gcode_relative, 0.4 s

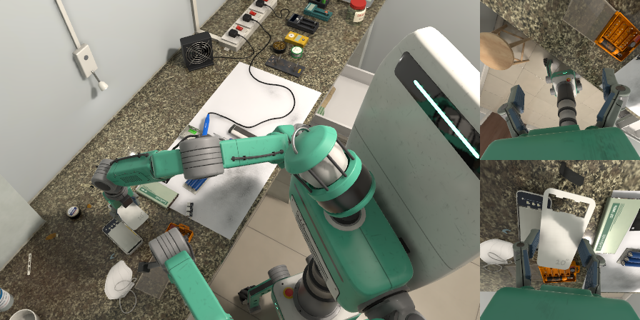R 591 -371 315, -1 0 -100, -87 -50 1, 66. L 472 -48 418, 0 0 -100, 0 -100 0, 116. Base. Camera 420 352 1522, -17 -54 -83, -94 33 -2

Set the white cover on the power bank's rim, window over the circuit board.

T1 G91 G1 X36.8 Y35.7 Z-31.5 A0.0 B0.0 C0.0 S61.3
